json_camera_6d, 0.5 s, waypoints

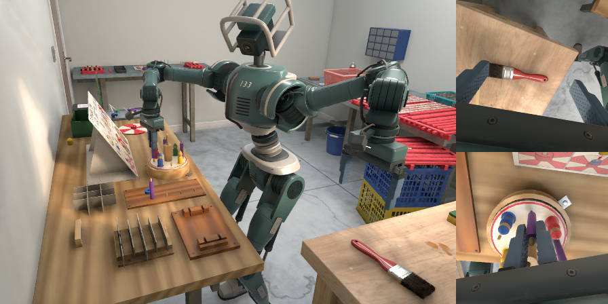R -300 -28 1329, -4 91 41, -65 -33 68, 13. L 299 82 719, -3 91 40, -50 -36 79, 110. Base. Camera 642, 3 -91 -40
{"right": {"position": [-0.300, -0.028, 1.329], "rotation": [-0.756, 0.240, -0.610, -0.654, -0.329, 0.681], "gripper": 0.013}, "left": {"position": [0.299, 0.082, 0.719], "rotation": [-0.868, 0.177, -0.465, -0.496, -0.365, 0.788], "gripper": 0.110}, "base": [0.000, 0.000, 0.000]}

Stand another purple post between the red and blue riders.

{"right": {"position": [-0.300, -0.020, 1.331], "rotation": [-0.756, 0.239, -0.609, -0.654, -0.328, 0.682], "gripper": 0.000}, "left": {"position": [0.298, 0.083, 0.719], "rotation": [-0.868, 0.177, -0.465, -0.496, -0.365, 0.788], "gripper": 0.110}, "base": [0.000, 0.000, 0.000]}
